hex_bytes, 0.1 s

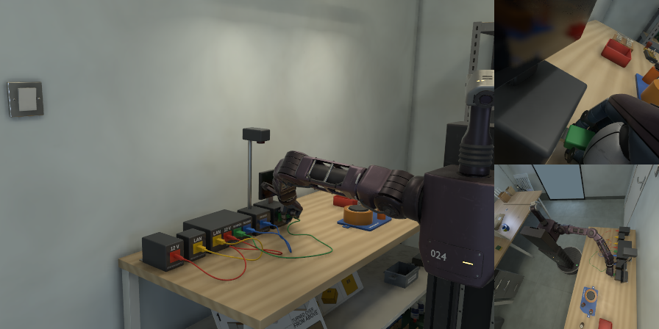R 143 546 1695, -21 96 18, 65 0 76, 0, tips 13 37 101, 20 49 105, 5 40 101, -9 36 47, -18 35 43. Base. Camera 574, 0 20 98, 100 -1 0

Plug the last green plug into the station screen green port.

7F8808807800800800DAA7F378882880284781C80283A81C8007FF8287FF80080F800800800
